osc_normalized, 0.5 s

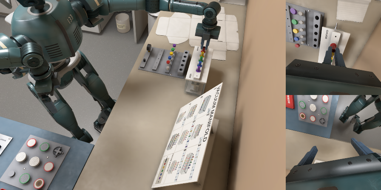R 300 -208 308, 0 -1 -100, -74 68 -1, 110. L 543 514 173, 0 0 -100, 94 35 0, 12. Base. Camera 908 -399 992, -41 46 -79, 78 62 -4

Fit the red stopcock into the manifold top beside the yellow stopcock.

[0.000, 0.000, 0.000, 0.000, 0.000, 0.000, -1.00, -0.004, 0.005, -0.051, 0.000, 0.000, 0.000, 1.00, 0.000, 0.000, 0.000]
